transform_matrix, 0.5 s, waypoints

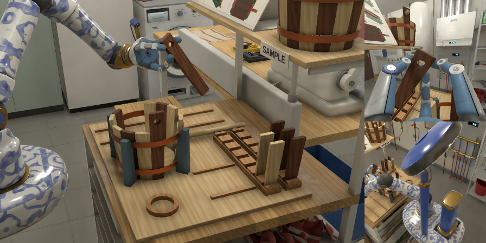R 537 49 1214, 36 -89 29, -74 -46 -49, 35, tips 0 -38 153, 18 10 146, -16 11 146. Base. Camera 171 -1031 1565, 31 84 -44, 93 -36 -2
matrix: -0.567 -0.741 0.359 0.537 0.041 -0.461 -0.887 0.049 0.823 -0.488 0.292 1.214; gripper: 0.035; thumb: 0.000 -0.038 0.153; index: 0.018 0.010 0.146; middle: -0.016 0.011 0.146
base: 0.000 0.000 0.000

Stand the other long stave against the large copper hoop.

matrix: -0.053 -0.993 0.107 0.447 -0.006 -0.107 -0.994 0.095 0.999 -0.053 0.000 1.238; gripper: 0.021; thumb: 0.000 -0.030 0.152; index: 0.015 0.003 0.144; middle: -0.015 0.007 0.145
